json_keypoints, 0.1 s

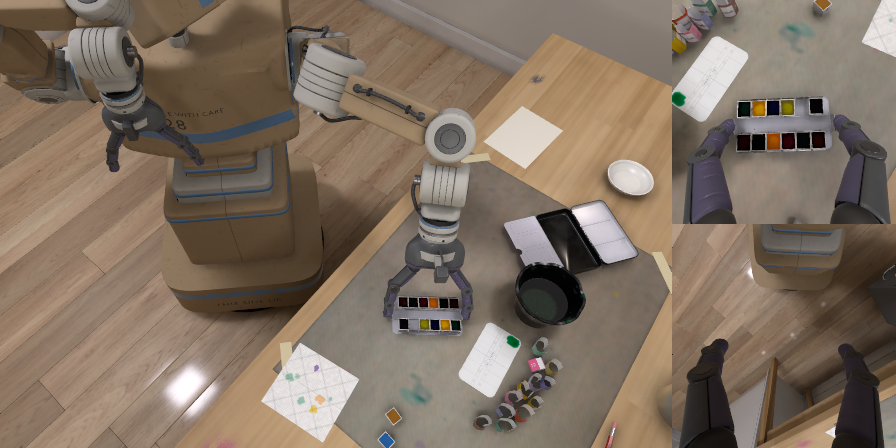R 312 -44 121, 0 0 -100, 0 100 0, 126, tips 0 -74 146, 0 74 147. L 593 404 19, 50 -7 -86, -13 -99 0, 114, tips 0 66 147, 0 -65 148. Camera 884 219 802, -52 5 -85, 10 100 0
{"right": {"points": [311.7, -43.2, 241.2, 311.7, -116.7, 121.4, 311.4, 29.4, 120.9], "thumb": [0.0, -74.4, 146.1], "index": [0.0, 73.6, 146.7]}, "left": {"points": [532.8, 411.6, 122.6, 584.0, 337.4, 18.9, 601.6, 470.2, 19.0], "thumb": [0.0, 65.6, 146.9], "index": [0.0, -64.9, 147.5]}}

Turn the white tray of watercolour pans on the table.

{"right": {"points": [311.8, -43.5, 240.9, 311.6, -117.0, 121.2, 311.4, 29.1, 120.7]}, "left": {"points": [528.4, 417.7, 122.3, 568.5, 343.5, 18.2, 602.4, 457.8, 18.0], "thumb": [0.0, 54.0, 148.9], "index": [0.0, -46.6, 150.3]}}
